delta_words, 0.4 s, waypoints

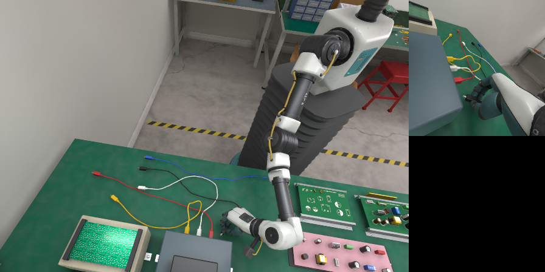R 149 824 218, -23 97 -7, -58 -8 81, 7, tips 16 37 122, 24 59 125, 6 59 124, -10 41 57, -22 41 51. Base. Camera 870, 6 78 62, 100 -8 0

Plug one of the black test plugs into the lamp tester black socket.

R left 4 up 36 away 11 tipaway 4 ccw 17 tipleft 7 close 7t503534482i496481492m500482491r499501499l500500500 B500500500
